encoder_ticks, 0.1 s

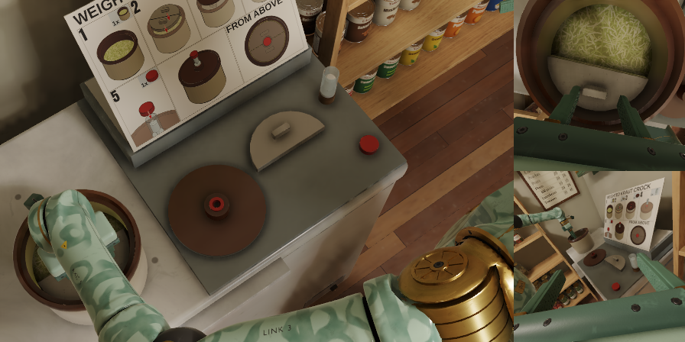R joints -12 27 19 122 -105 89 -76, 349 -224 1178, 39 90 -21, 88 -43 -19, 110. L joints 44 66 -55 67 103 -87 -154, 419 563 1012, 2 0 -100, 8 -100 0, 58. Torso joints 520. Base. Camera -6 522 2133, 34 -23 -91, -52 -85 2
1917,2352,2268,3432,857,3065,1180,110,2544,2803,1423,2812,3215,1062,301,58,520,0,0,2048

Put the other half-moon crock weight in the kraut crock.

1917,2353,2268,3431,857,3065,1180,110,2538,2855,1431,2953,3206,1080,391,58,520,0,0,2048
